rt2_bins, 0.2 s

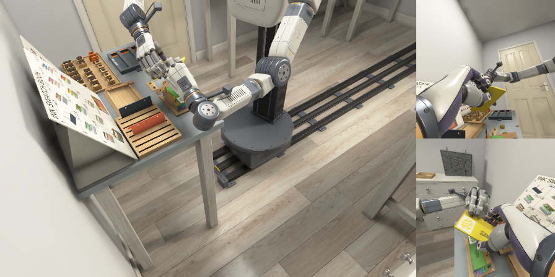R 592 7 950, -21 55 -80, 73 64 24, 55, tips 15 12 125, 21 81 125, 4 82 125, -12 80 122, -27 78 109. L 580 57 974, -46 -86 -21, -25 35 -90, 6, tips 15 -37 124, 23 -57 125, 6 -57 125, -10 -43 56, -22 -42 51. Base. Camera 1072 717 1467, -46 -51 -72, -69 72 -6

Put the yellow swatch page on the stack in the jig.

0 128 128 128 128 128 128 149 128 128 128 128 128 128 128 128 128 128 128 128 128 128 128 128 128 128 128 128 128 221 128 128 128 128 128 128 128 128 128 128 128 130 127 128 131 128 128 128
